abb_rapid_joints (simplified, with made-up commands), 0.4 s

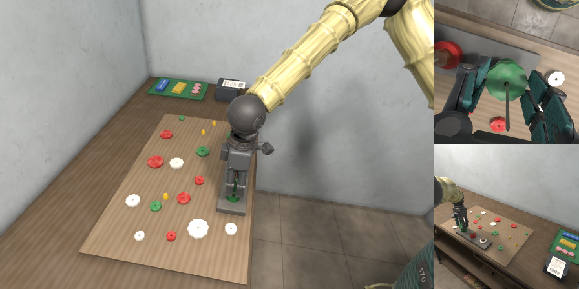R joints 135 28 46 116 -59 -60 48, 641 -71 92, 0 0 -100, -28 96 0, 54. Torso joints 544. Camera 519 374 607, 30 -71 -64, -90 -43 5
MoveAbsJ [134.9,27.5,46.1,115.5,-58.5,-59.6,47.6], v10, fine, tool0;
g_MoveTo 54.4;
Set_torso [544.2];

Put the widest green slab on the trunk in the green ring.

MoveAbsJ [134.5,27.3,45.8,115.7,-59.0,-59.0,48.0], v20, fine, tool0;
g_MoveTo 44.8;
